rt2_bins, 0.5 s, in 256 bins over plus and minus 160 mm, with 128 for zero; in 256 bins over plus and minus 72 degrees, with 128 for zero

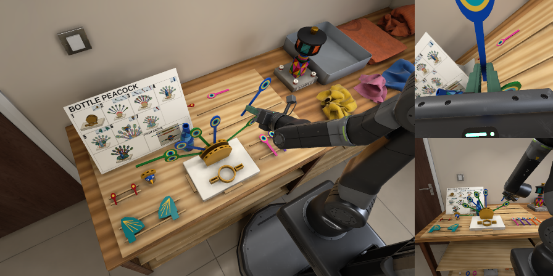R 500 77 210, 91 15 -38, -11 -81 -57, 9. Base. Camera 62 513 944, 46 -27 -85, -48 -88 2

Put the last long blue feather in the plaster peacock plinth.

0 98 189 91 135 118 131 255 128 128 128
